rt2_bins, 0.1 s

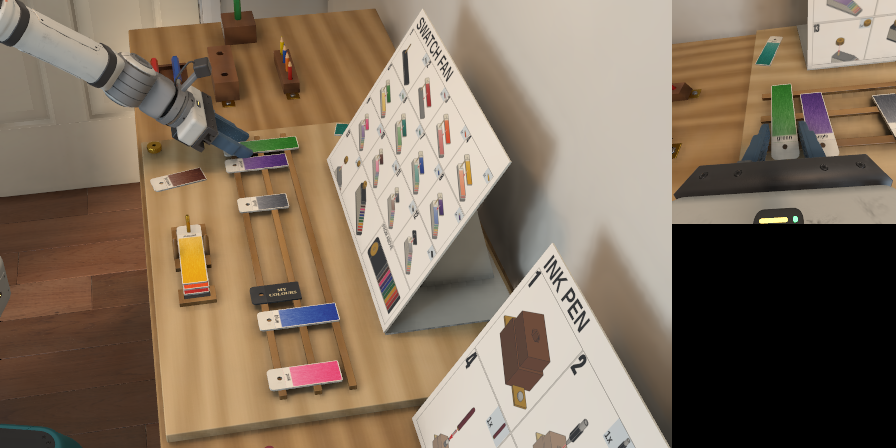R 577 291 32, 73 22 -64, 28 -96 -1, 41. Camera 861 -1154 1003, -7 79 -61, 100 9 0

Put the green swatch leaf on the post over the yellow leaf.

0 128 128 128 127 128 128 197
